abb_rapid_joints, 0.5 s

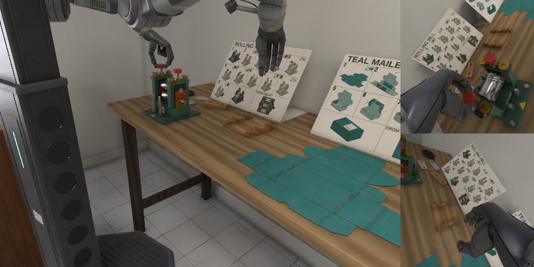R joints 106 101 -89 115 110 -50 -16, 375 -374 247, 0 0 -100, 94 35 0, 44, tips 15 17 124, 22 76 126, 4 76 126, -13 76 121, -27 78 109. L joints 52 99 -100 114 82 -43 20, 438 97 198, 0 1 -100, -68 73 1, 24, tips 16 -27 124, 24 -66 125, 5 -66 125, -10 -42 57, -22 -41 51. Torso joints 581. Base. Camera -405 -717 411, 74 54 -41, 59 -81 0
T_ROB_R: MoveAbsJ [106.3,100.6,-88.9,114.5,109.7,-50.5,-16.2], vmax, fine, tool0;
T_ROB_R: g_MoveTo 43.6;
T_ROB_R: Set_thumb [15.0,17.5,124.2];
T_ROB_R: Set_index [21.5,76.0,125.7];
T_ROB_R: Set_middle [4.1,76.1,125.7];
T_ROB_R: Set_ring [-12.7,76.3,121.2];
T_ROB_R: Set_little [-27.4,78.3,109.0];
T_ROB_L: MoveAbsJ [52.1,99.2,-99.6,114.3,82.2,-42.6,20.2], vmax, fine, tool0;
T_ROB_L: g_MoveTo 23.8;
T_ROB_L: Set_thumb [15.8,-27.1,124.1];
T_ROB_L: Set_index [23.8,-65.6,125.0];
T_ROB_L: Set_middle [5.5,-66.2,125.4];
T_ROB_L: Set_ring [-10.2,-41.6,56.7];
T_ROB_L: Set_little [-21.6,-41.2,51.3];
Set_torso [580.9];
Set_base [0.0,0.0,0.0];

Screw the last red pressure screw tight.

T_ROB_R: MoveAbsJ [106.3,100.6,-89.1,114.4,109.6,-50.4,-16.3], vmax, fine, tool0;
T_ROB_R: Set_thumb [15.2,17.3,124.2];
T_ROB_R: Set_index [21.5,76.7,125.6];
T_ROB_R: Set_middle [4.2,76.2,125.7];
T_ROB_R: Set_little [-27.4,78.4,109.0];
T_ROB_L: MoveAbsJ [47.8,82.6,-86.6,95.7,109.2,-67.5,-47.2], vmax, fine, tool0;
T_ROB_L: g_MoveTo 9.0;
T_ROB_L: Set_thumb [15.0,-41.0,120.2];
T_ROB_L: Set_index [22.8,-59.3,123.4];
T_ROB_L: Set_middle [5.6,-59.0,122.9];
T_ROB_L: Set_ring [-10.1,-42.5,55.8];
T_ROB_L: Set_little [-21.5,-42.1,50.4];
Set_base [0.0,-0.1,0.0];
